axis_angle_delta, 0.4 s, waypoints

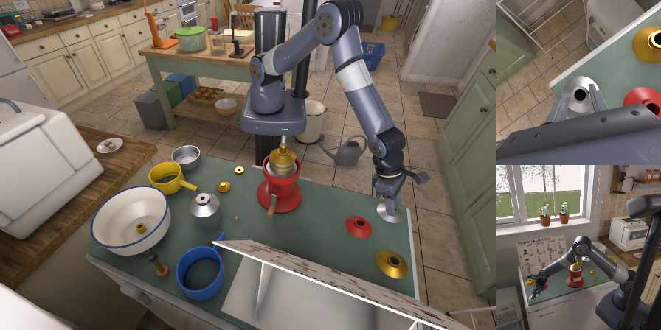R 525 424 46, 25 35 -90, 82 -57 1, 40. Base. Camera 991 58 645, -71 -12 -69, -12 99 -5

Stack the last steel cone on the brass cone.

position: 0.1 0.0 -0.2; rotation: 1.00 0.03 0.02 0.5; gripper: 0.0
